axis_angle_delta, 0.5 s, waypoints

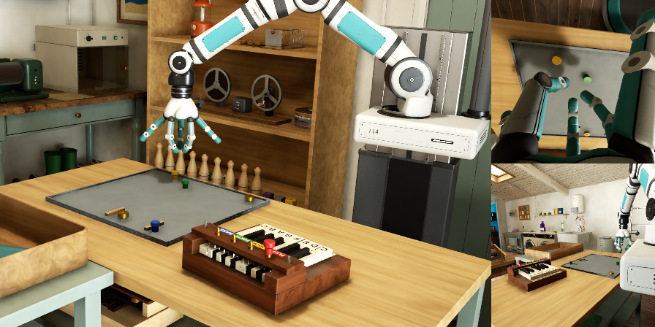R 306 -589 922, 0 1 -100, 84 54 0, 28, tips 0 -22 146, 113 -37 129, 13 17 146, -13 18 147, -113 -36 129. Base. Camera 1770 366 1358, -86 -43 -26, -46 89 5

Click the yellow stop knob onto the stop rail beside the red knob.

position: -3.4 -3.7 -7.0; rotation: -0.07 -0.06 1.00 3.4; index: -0.1 0.0 0.1; middle: 0.0 0.0 0.0; ring: 0.0 0.0 0.0; little: 0.1 0.0 0.1
base: 0.0 0.0 0.0
